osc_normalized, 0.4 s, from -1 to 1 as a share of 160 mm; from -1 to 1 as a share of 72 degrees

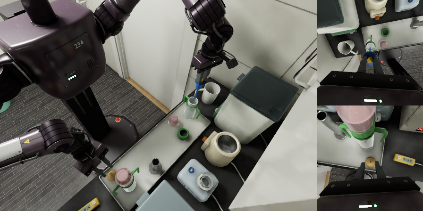R 407 -185 84, 42 5 -91, 12 -99 0, 30. L 513 288 288, -1 0 -100, -37 -93 0, 18. Base. Camera 654 -191 775, -33 45 -83, 79 62 2

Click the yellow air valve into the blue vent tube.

[0.000, 0.000, 0.000, 0.000, 0.000, 0.000, 0.46, -0.011, -0.012, -0.169, 0.000, 0.000, 0.000, 1.00, 0.000, 0.000, 0.000]
